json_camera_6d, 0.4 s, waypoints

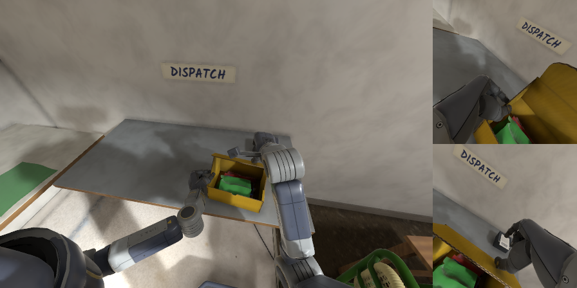R 137 28 565, -2 42 91, 16 -89 42, 32, tips 16 16 124, 15 84 125, 7 43 74, -10 41 66, -22 40 59. L -25 123 660, 62 -17 76, 74 45 -50, 0, tips 15 -36 125, 17 -52 126, 7 -45 63, -10 -43 56, -22 -42 51. Base. Head 10 42. Camera 687, 0 -74 -67
{"right": {"position": [0.137, 0.028, 0.565], "rotation": [-0.987, -0.154, 0.047, 0.159, -0.894, 0.419], "gripper": 0.032, "thumb": [0.016, 0.016, 0.124], "index": [0.015, 0.084, 0.125], "middle": [0.007, 0.043, 0.074], "ring": [-0.010, 0.041, 0.066], "little": [-0.022, 0.040, 0.059]}, "left": {"position": [-0.025, 0.123, 0.660], "rotation": [0.264, -0.875, -0.406, 0.735, 0.455, -0.502], "gripper": 0.000, "thumb": [0.015, -0.036, 0.125], "index": [0.017, -0.052, 0.126], "middle": [0.007, -0.045, 0.063], "ring": [-0.010, -0.043, 0.056], "little": [-0.022, -0.042, 0.051]}, "base": [0.000, 0.000, 0.000], "head": [0.175, 0.735]}

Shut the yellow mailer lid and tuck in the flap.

{"right": {"position": [0.137, 0.045, 0.578], "rotation": [-0.987, -0.154, 0.050, 0.160, -0.883, 0.441], "gripper": 0.046, "thumb": [0.015, 0.002, 0.124], "index": [0.015, 0.084, 0.125], "middle": [0.007, 0.043, 0.075], "ring": [-0.010, 0.041, 0.066], "little": [-0.021, 0.040, 0.059]}, "left": {"position": [-0.025, 0.122, 0.659], "rotation": [0.264, -0.875, -0.405, 0.734, 0.455, -0.505], "gripper": 0.000, "thumb": [0.019, -0.050, 0.121], "index": [0.019, -0.040, 0.121], "middle": [0.007, -0.045, 0.062], "ring": [-0.010, -0.043, 0.056], "little": [-0.021, -0.041, 0.052]}, "base": [0.000, 0.000, 0.000], "head": [0.175, 0.735]}
